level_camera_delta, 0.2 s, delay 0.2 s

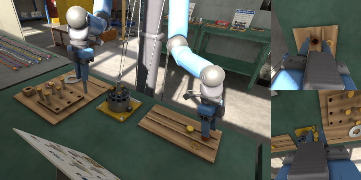R -200 336 594, -4 100 -6, -83 0 56, 21. L 311 466 447, 17 97 -19, -74 0 -67, 44. Base. Camera 516, 3 55 83, 100 -5 0

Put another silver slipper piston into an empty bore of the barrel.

R590492519500501500479 L500500500500500500501 B500500500
